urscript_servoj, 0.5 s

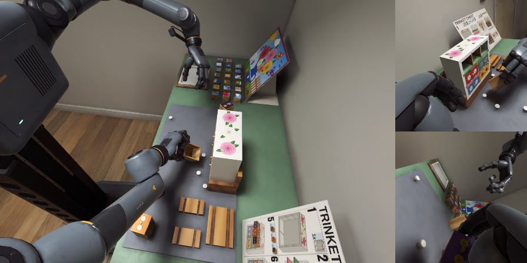R joints 72 51 -111 103 -61 -20 113, 485 44 126, 50 25 -83, 12 93 34, 49, tips 16 13 124, 26 78 125, 6 78 124, -14 43 56. L joints 38 93 -47 106 131 -52 -26, 503 302 240, -27 -31 -91, -76 65 0, 59, tips 17 -9 124, 27 -84 125, 6 -84 124, -13 -40 66. Torso joints 746. Base. Camera 547 -357 719, -1 64 -77, 100 4 2
servoj([1.2573, 0.8934, -1.9288, 1.8008, -1.0704, -0.3422, 1.9686]) # right
rq_move(125) # right
set_thumb([0.016, 0.013, 0.124]) # right
set_index([0.026, 0.078, 0.125]) # right
set_middle([0.006, 0.078, 0.124]) # right
set_ring([-0.014, 0.043, 0.056]) # right
servoj([0.6652, 1.6172, -0.8221, 1.8432, 2.2912, -0.9073, -0.4533]) # left
rq_move(99) # left
set_thumb([0.017, -0.009, 0.124]) # left
set_index([0.027, -0.084, 0.125]) # left
set_middle([0.006, -0.084, 0.124]) # left
set_ring([-0.013, -0.040, 0.066]) # left
set_torso([0.746])
set_base([0.000, 0.000, 0.0000])

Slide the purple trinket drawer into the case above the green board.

servoj([1.4030, 0.6176, -2.0936, 1.8283, -0.7027, -0.8797, 1.3736]) # right
rq_move(164) # right
set_thumb([0.019, 0.035, 0.120]) # right
set_index([0.025, 0.067, 0.123]) # right
set_middle([0.006, 0.068, 0.122]) # right
set_ring([-0.013, 0.043, 0.056]) # right
servoj([0.6632, 1.6144, -0.8234, 1.8412, 2.2908, -0.9054, -0.4560]) # left
rq_move(98) # left
set_middle([0.006, -0.085, 0.124]) # left
set_torso([0.748])
set_base([0.000, 0.000, 0.0001])
